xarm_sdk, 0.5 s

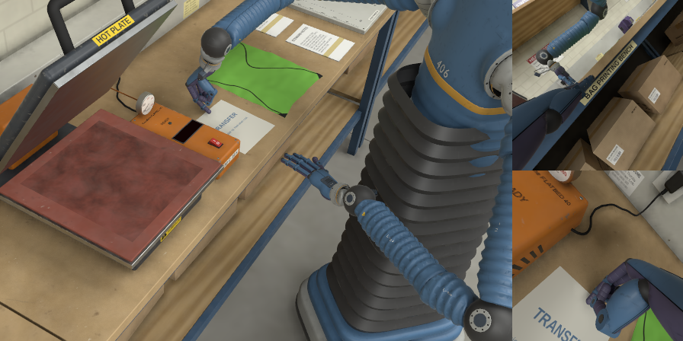R 623 -343 871, -28 31 -91, 62 -67 -42, 0, tips 22 47 91, 16 39 141, 6 34 81, -9 32 71. L 378 -47 757, 18 -43 -88, -34 81 -47, 31, tips 62 -120 84, 27 -161 111, 4 -172 118, -18 -163 112. Camera 1073 1242 2157, -27 -68 -68, -95 28 11
right.set_servo_cartesian([622.9, -342.6, 871.0, -155.1, -0.2, 42.6])
right.set_gripper_position(0)
right.move_thumb(22.0, 47.2, 90.7)
right.move_index(16.0, 39.0, 140.7)
right.move_middle(6.3, 33.7, 80.8)
right.move_ring(-8.5, 31.6, 70.5)
left.set_servo_cartesian([378.5, -47.3, 756.5, -151.9, 0.0, -157.1])
left.set_gripper_position(227)
left.move_thumb(62.0, -120.3, 83.9)
left.move_index(27.1, -160.6, 111.1)
left.move_middle(4.2, -172.0, 117.8)
left.move_ring(-18.1, -163.1, 112.3)

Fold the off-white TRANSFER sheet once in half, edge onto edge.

right.set_servo_cartesian([582.1, -299.6, 869.9, -149.7, 0.2, 42.8])
right.move_thumb(22.0, 47.1, 90.6)
right.move_index(12.7, 50.9, 145.8)
right.move_ring(-8.7, 31.2, 71.0)
left.set_servo_cartesian([374.3, -45.3, 757.9, -151.9, 0.0, -157.2])
left.move_index(27.0, -160.6, 111.1)
left.move_middle(4.4, -171.6, 117.8)
left.move_ring(-18.4, -162.5, 113.1)
